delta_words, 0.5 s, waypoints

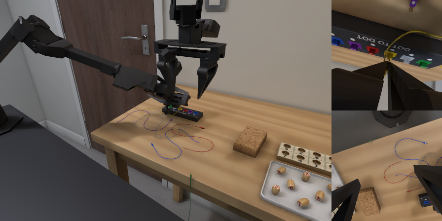R 42 177 435, 1 100 -1, -80 2 59, 66. L 41 339 702, 44 64 63, -82 1 57, 3. Camera 383, -1 46 89, 100 2 0

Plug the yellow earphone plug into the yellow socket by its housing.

R right 0 tipaway 0 L down 4 tipaway 0 close 3
